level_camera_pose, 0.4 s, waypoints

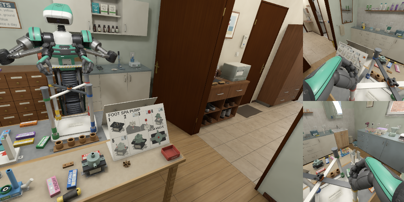R -693 360 1058, 54 79 -28, -45 -2 -90, 3, tips 15 37 124, 24 56 125, 6 53 121, -10 40 66, -21 39 60. L -477 360 1155, -5 79 -61, -99 2 11, 3, tips 15 -37 125, 24 -57 125, 6 -52 121, -10 -40 66, -22 -39 60. Base. Camera 772, 4 44 90, 100 -8 0
R327590514554579472455498410003t500500500i500500500m500500500r500500500l500500500 L381590539495579439401502511003t500500500i500500500m500500500r500500500l500500500 B500500500

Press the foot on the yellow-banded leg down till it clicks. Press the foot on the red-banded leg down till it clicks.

R327587515553581474456500410007m499509508 L380587539493581442401500511008m500490508
